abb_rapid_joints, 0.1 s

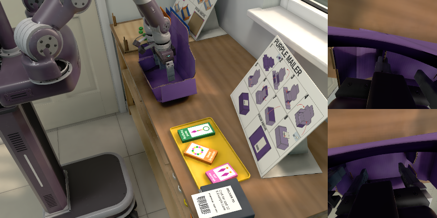R joints -25 55 19 77 -3 25 26, 486 5 72, 7 0 -100, 5 -100 0, 90. L joints -6 58 14 89 -1 14 7, 489 148 44, 7 0 -100, 0 -100 0, 3. Torso joints 733. Base. Camera 179 -1038 793, 20 74 -65, 95 -31 -7
T_ROB_R: MoveAbsJ [-25.1,55.3,19.3,76.6,-3.4,25.5,25.6], vmax, fine, tool0;
T_ROB_R: g_MoveTo 89.8;
T_ROB_L: MoveAbsJ [-5.6,58.3,14.4,89.2,-1.3,13.9,6.8], vmax, fine, tool0;
T_ROB_L: g_MoveTo 2.8;
Set_torso [732.7];
Set_base [0.0,0.0,0.0];

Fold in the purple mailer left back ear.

T_ROB_R: MoveAbsJ [-23.8,50.2,19.6,80.8,-2.0,26.7,11.9], vmax, fine, tool0;
T_ROB_R: g_MoveTo 83.8;
T_ROB_L: MoveAbsJ [-5.6,59.4,14.2,88.2,-0.8,14.5,6.4], vmax, fine, tool0;
T_ROB_L: g_MoveTo 4.4;
Set_base [-0.2,0.1,0.0];
